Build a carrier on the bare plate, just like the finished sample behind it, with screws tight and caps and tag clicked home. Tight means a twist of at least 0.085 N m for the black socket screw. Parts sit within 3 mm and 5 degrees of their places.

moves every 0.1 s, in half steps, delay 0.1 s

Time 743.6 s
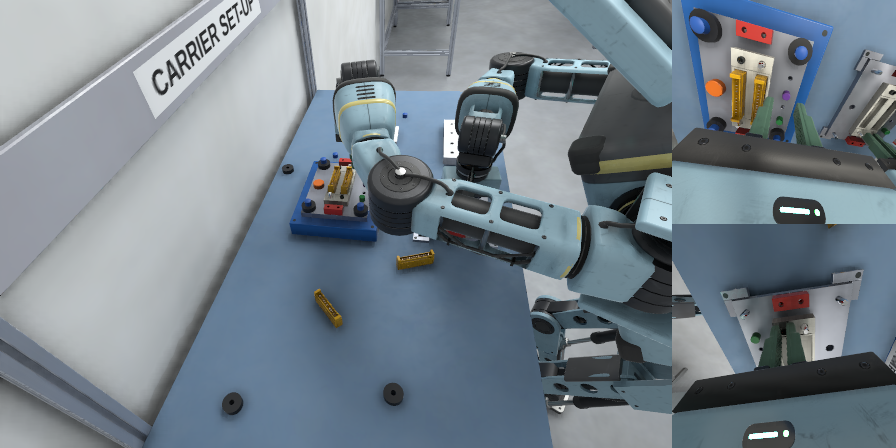C545 R557657403499600500401499512009e593607472 L503637435499600501598501480030e514595359

R500502500500500500515
R500502500500500500507
hold
R500500500500468500500
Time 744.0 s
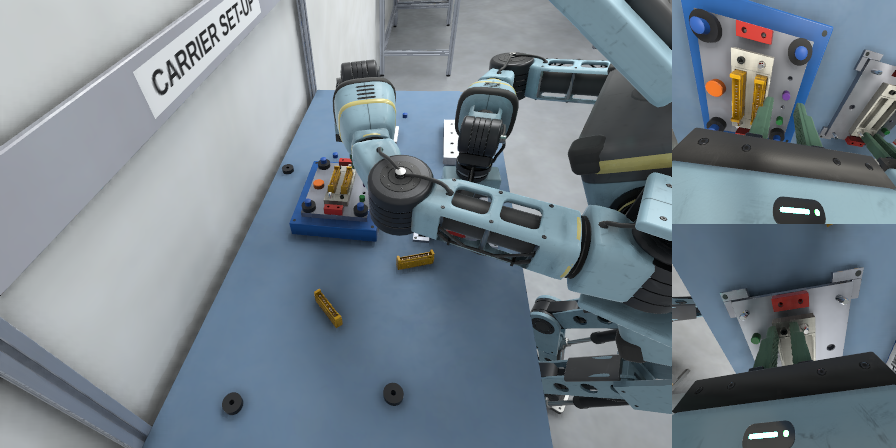C545 R557657403499600500401499513016e593607472 L503637435499600501598501480030e514595359

R500498500500420500500
R500498500500390500500
R500500500500384500500
R500500500500384500500
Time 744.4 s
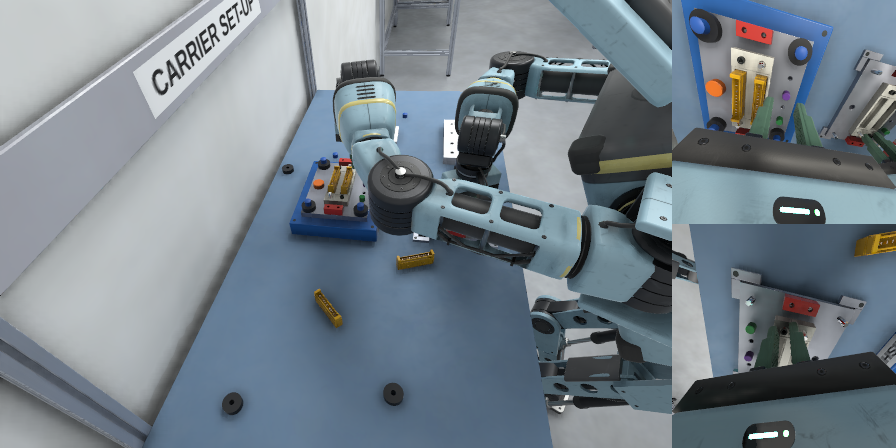C545 R557657403499600500407499464016e593606472 L503637435499600501598501480030e514595359

R500500500500382500500
R500500500500380502500e500488502
R500500500500380502500
R500500500500382500500
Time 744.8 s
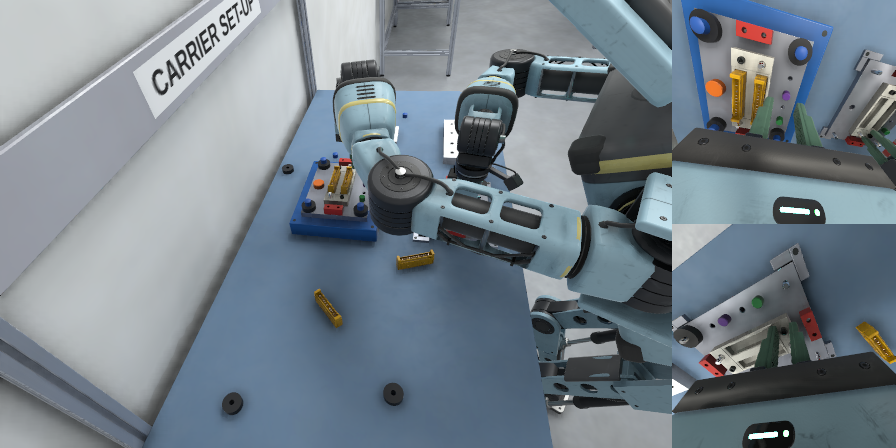C545 R557657403499600500469499405016e593605472 L503637435499600501598501480030e514595359

R500500500500382500500
R500500500500382500500
R500500500500382500500
R500500500500382500500
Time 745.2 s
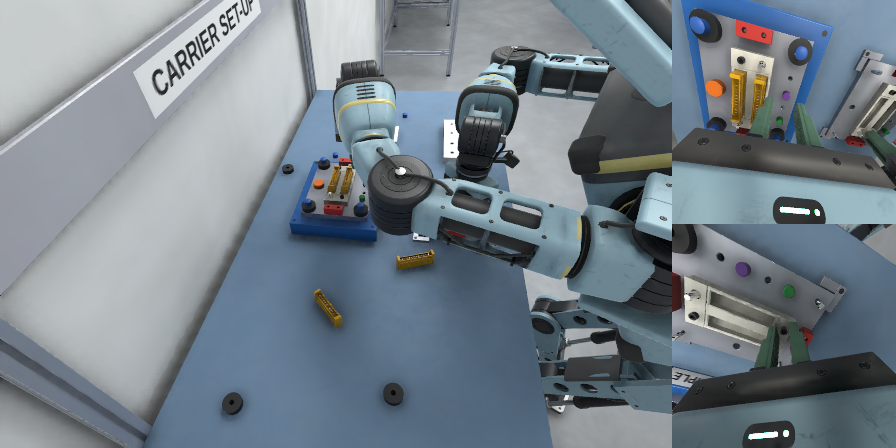C545 R557657403499600500554500416016e593603472 L503637435499600501598501480030e514595359

R500500500500380500500
R500500500500380500500e500490500
R500500500500382500500
R500500500500384500500
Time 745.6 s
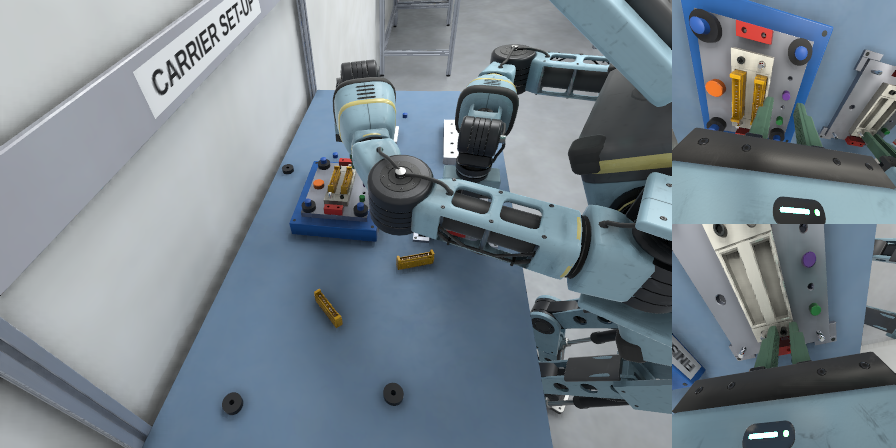C545 R557657403499600500599501489016e593602472 L503637435499600501598501480030e514595359

R500500500500382500500
R500500500500382500500
R500500500500380500500
R500500500500380500500
